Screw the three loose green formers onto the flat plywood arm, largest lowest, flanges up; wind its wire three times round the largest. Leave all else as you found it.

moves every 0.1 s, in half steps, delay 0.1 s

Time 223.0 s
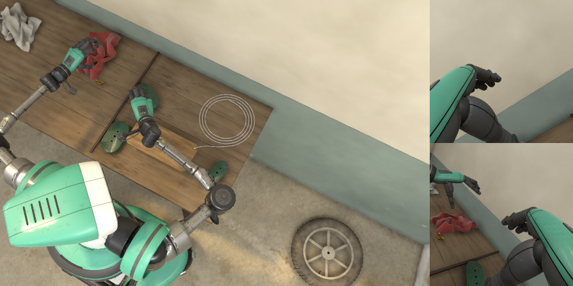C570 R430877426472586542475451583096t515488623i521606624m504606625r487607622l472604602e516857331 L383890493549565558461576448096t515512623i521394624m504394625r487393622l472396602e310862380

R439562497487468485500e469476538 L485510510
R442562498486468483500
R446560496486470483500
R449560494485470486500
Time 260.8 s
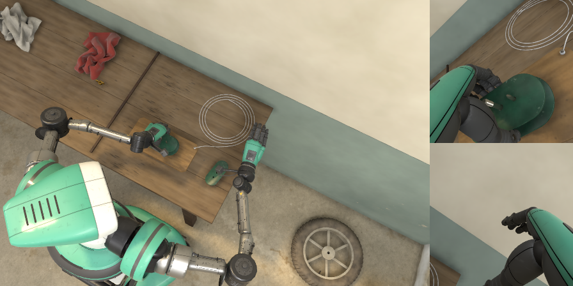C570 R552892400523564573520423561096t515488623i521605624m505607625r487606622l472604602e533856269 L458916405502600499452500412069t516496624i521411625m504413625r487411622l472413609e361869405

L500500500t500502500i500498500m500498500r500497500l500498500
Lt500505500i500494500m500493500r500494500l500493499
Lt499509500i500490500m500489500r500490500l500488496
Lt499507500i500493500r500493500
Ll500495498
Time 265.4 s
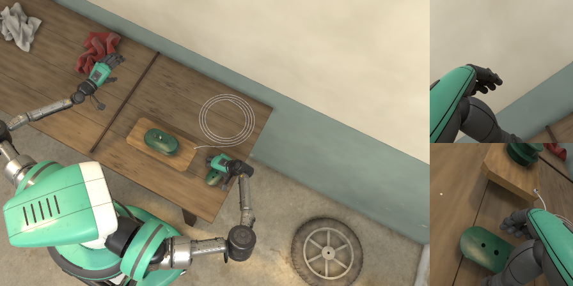C570 R517939376495600494421500561082t515498624i521595626m504596625r487596621l473596607e534855292 L412892477546565561461576449088t515505624i521401625m504402625r487401622l472401605e314857386

R500516500
hold
R500500500
Rt500503500i500498500m500497500r500497500l500497501
Rt500506500i500496500m500495500r500495500l500495502
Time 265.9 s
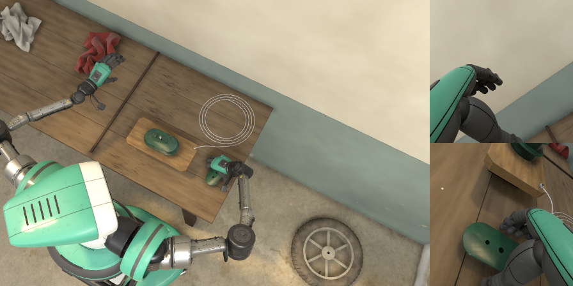C570 R517941376496600494421500561082t515498624i521595626m504596625r487596621l473595607e534856292 L412892477546565561461576449088t515505624i521401625m504402625r487401622l472401605e314857386

Ri500496500m500495500r500495500l499495502
Rt500505500i500496500m500495500r500495500l499495501
Rt500505500i500496500m500495500r500495500
Rt500505500i500496500m500495500r500495500l500496500
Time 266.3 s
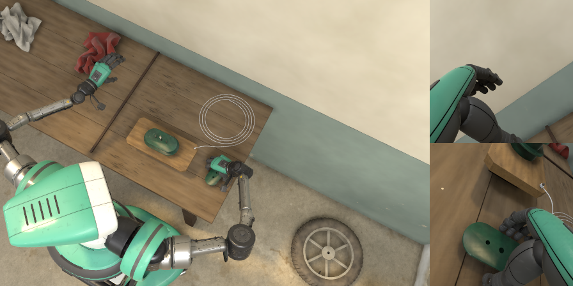C570 R517941376496600494421500561070t515505624i521590626m504589625r487589621l473587610e534856292 L412892477546565561461576449088t515505624i521401625m504402625r487401622l472401605e314857386

Rt500505500i500496500m500495500r500495500l500496500
Rt500505500i500496500m500495500r500495500
Rt500505500i500496500m500495500r500495500l500496500
Rt500504500i500496500m500495500r500495500l500497500
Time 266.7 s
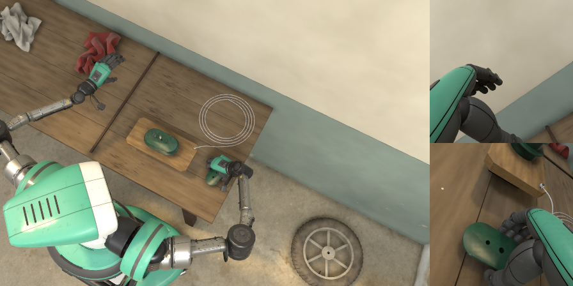C570 R517941376496600494421500561058t515511624i521585626m504583625r487583621l473582610e534856292 L412892477546565561461576449088t515505624i521401625m504402625r487401622l472401605e314857386

Rt500504500i500496500m500495500r500495500l500497500
Rt500499500i500495500m500495500r500501500l500497500
Ri500495500m500495500r500501500l500497500
Rt500501500i501500500m500499500r501500500l500497500
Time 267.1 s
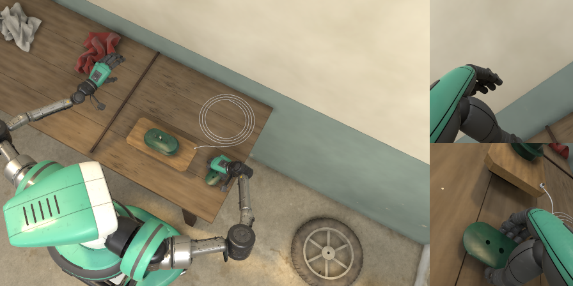C570 R517941376496600494421500561052t515511624i521580626m504578625r487581622l473578610e534856292 L412892477546565561461576449088t515505624i521401625m504402625r487401622l472401605e314857386

Rt500508500i500499500r500499500
Rt501515499i500497500m500500499
Rt501517498i499493499m500497499r500498500l500501500
Rt500514498i500492499m500496499
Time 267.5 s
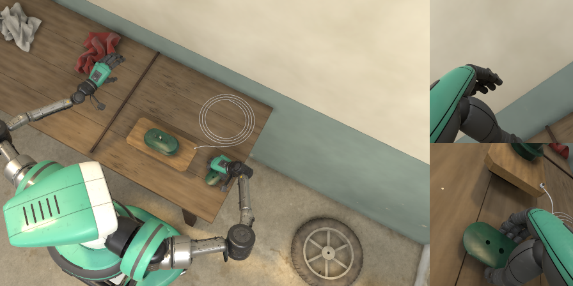C570 R517941376496600494421500561050t516514624i521580626m504578625r487580622l472577610e534856292 L412892477546565561461576449088t515505624i521401625m504402625r487401622l472401605e314857386

Rt499514498i500490498m500494499
Ri500490499r500498500
hold
R500496500r500498500
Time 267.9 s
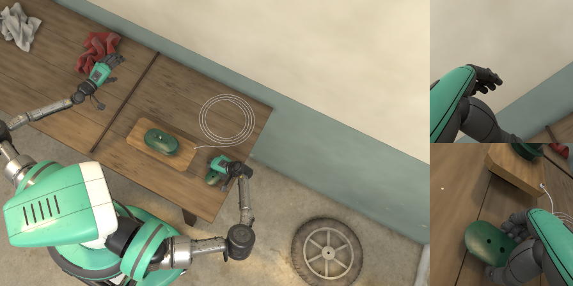C570 R517941376496600494421500561047t516515624i521579625m504576625r488579622l472578609e534856292 L412892477546565561461576449088t515505624i521401625m504402625r487401622l472401605e314857386

R500478500
R500454500
R500428500
R498412501504502502500
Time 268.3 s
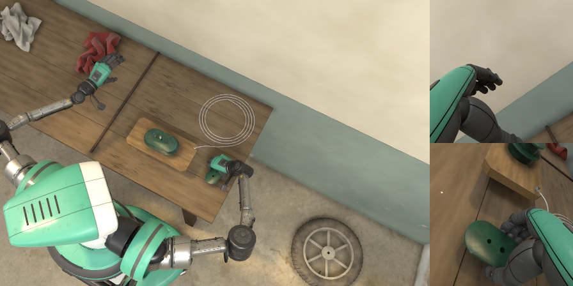C570 R517935376496600494421500561047t515515624i521578625m504576625r488579622l472578609e535853290 L412892477546565561461576449088t515505624i521401625m504402625r487401622l472401605e314857386

R497414508514508507500
R496428514521512511500
R496444517526516514500
R495456518529518515500
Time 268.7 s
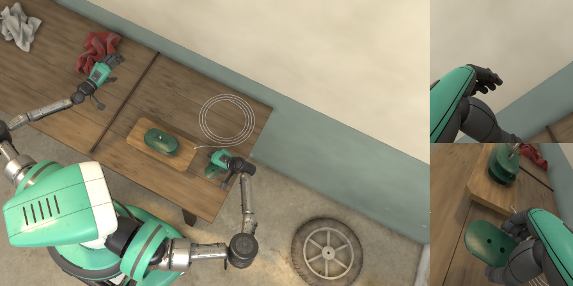C570 R516918379490599506425489566047t515515624i521578625m504575625r488579622l472578609e535850282 L412892477546564561461576449088t515505624i521401625m504402625r487401622l472401605e314857386

R493462519529520515500
R493460519527520516500
R493460519526522517500
R492462518524524516500
